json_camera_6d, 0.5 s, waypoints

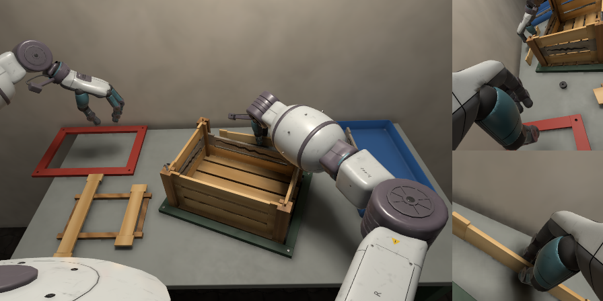R 126 -48 1069, 5 70 72, 20 -71 67, 3, tips 21 44 153, 29 68 155, 6 68 155. L -388 -105 924, 4 71 70, -95 25 -20, 35, tips 22 -31 153, 30 -86 154, 6 -85 154. Base. Camera 764, -3 -71 -71
{"right": {"position": [0.126, -0.048, 1.069], "rotation": [-0.978, -0.109, 0.179, 0.202, -0.710, 0.675], "gripper": 0.003, "thumb": [0.021, 0.044, 0.153], "index": [0.029, 0.068, 0.155], "middle": [0.006, 0.068, 0.155]}, "left": {"position": [-0.388, -0.105, 0.924], "rotation": [0.319, 0.658, -0.682, -0.947, 0.249, -0.203], "gripper": 0.035, "thumb": [0.022, -0.031, 0.153], "index": [0.030, -0.086, 0.154], "middle": [0.006, -0.085, 0.154]}, "base": [0.000, 0.000, 0.000]}

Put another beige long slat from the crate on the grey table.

{"right": {"position": [0.125, -0.061, 1.056], "rotation": [-0.978, -0.109, 0.179, 0.203, -0.709, 0.675], "gripper": 0.009, "thumb": [0.021, 0.041, 0.153], "index": [0.029, 0.074, 0.155], "middle": [0.006, 0.072, 0.155]}, "left": {"position": [-0.388, -0.105, 0.924], "rotation": [0.319, 0.658, -0.682, -0.947, 0.249, -0.203], "gripper": 0.035, "thumb": [0.022, -0.031, 0.153], "index": [0.030, -0.086, 0.154], "middle": [0.006, -0.086, 0.154]}, "base": [0.000, 0.000, 0.000]}
